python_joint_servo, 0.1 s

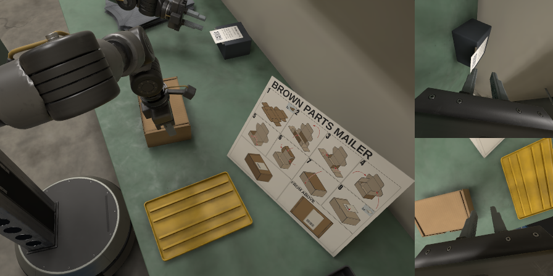R joints 115 12 -128 105 -53 6 -1, 543 -131 178, 18 0 -98, 1 -100 0, 30. L joints 55 51 -80 72 8 7 -9, 741 365 122, 87 -44 -24, 27 2 96, 30. Torso joints 816. Base. Camera 521 -661 899, 13 54 -83, 97 -23 0
right.servo_j([2.010, 0.213, -2.237, 1.835, -0.922, 0.101, -0.018])
right.gripper.move(0.030)
left.servo_j([0.955, 0.888, -1.401, 1.257, 0.145, 0.116, -0.153])
left.gripper.move(0.030)
torso.move(0.816)
base.move(0.000, 0.000, 0.000)

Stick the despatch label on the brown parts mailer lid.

right.servo_j([2.011, 0.215, -2.236, 1.841, -0.922, 0.099, -0.015])
left.servo_j([0.926, 0.778, -1.396, 1.082, 0.174, 0.190, -0.171])
